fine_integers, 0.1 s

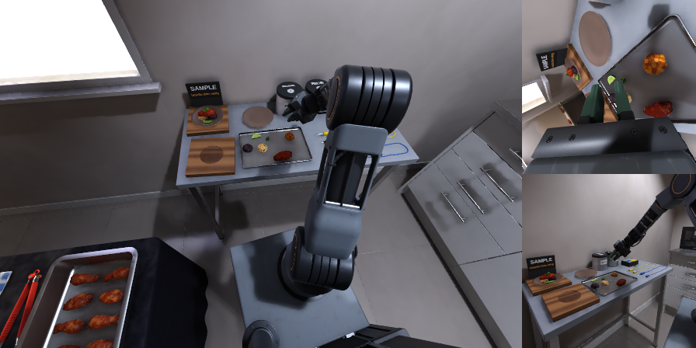R 578 -138 136, 57 38 -73, -48 -57 -67, 20. Base. Camera 8 146 645, 54 -16 -83, -28 -96 0
57764,-13799,13629,-22775,9304,-5489,2030,0,0,0

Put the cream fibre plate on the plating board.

61649,-12023,10570,-21186,11162,-5568,2030,-3,0,0
